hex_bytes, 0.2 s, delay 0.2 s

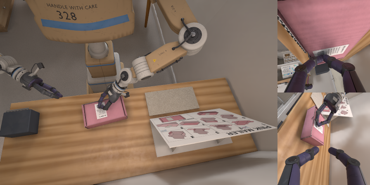R -324 605 226, 83 36 -42, 14 -87 -47, 21, tips 0 -19 146, 0 19 146. L -144 677 205, -60 72 -34, 27 -21 -94, 0, tips 0 5 145, 0 -4 146. Base. Camera 754, 7 92 38, 100 -7 0

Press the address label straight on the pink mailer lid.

800800800800800800D538008008008008008008027F17F6800800800FFF800800800800800800800800800
